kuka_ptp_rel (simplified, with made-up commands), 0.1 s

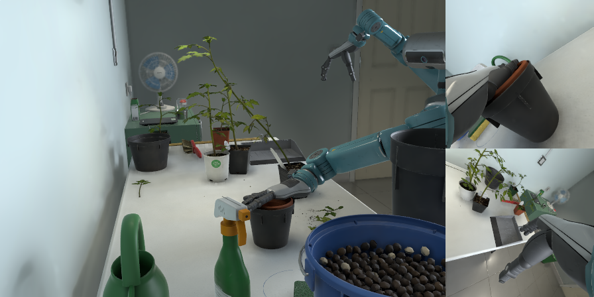R joints 153 7 -81 79 -88 100 -108, 538 13 353, 0 0 -100, 100 0 0, 96, tips 15 -12 123, 21 106 124, 4 106 125. L joints 76 112 -78 117 22 -73 114, 400 704 51, 15 44 -88, -16 -87 -46, 30, tips 57 -103 74, 27 -143 97, 4 -154 102. Torso joints 81. Camera -123 1473 484, 63 -74 -24, -77 -64 -4

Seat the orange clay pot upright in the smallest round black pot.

L: PTP_REL {A1 -0.18, A2 0.16, A3 1.23, A4 -0.27, A5 2.47, A6 0.22, A7 -3.40}
L: GRIP(32.1)
